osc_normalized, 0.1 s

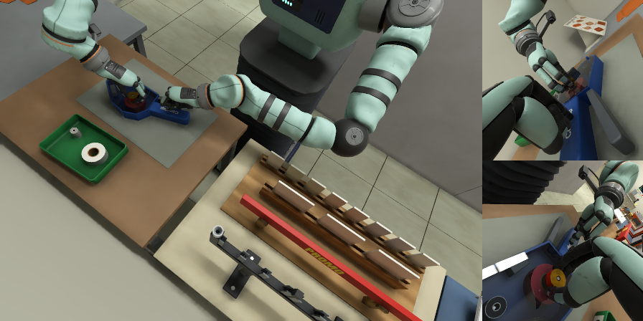R 508 -246 898, 0 0 -100, -33 94 0, 19, tips 11 23 104, 20 54 105, 5 54 104. L 470 -149 890, 23 -37 -90, -48 76 -43, 0, tips 18 -37 68, 14 -43 105, 5 -37 63. Base. Camera 764 195 1483, -43 -15 -89, -57 81 14

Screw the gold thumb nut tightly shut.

[0.000, -0.004, 0.000, -0.005, 0.002, -0.293, 0.94, 0.000, 0.000, 0.000, 0.000, 0.000, 0.000, 0.000, 0.000, 0.000, 0.000, 0.000, 0.000, 0.000, 0.000, 0.000, 1.00, 0.000, 0.000, 0.000, 0.000, 0.000, 0.000, 0.000, 0.000, 0.000, 0.000, 0.000, 0.000]
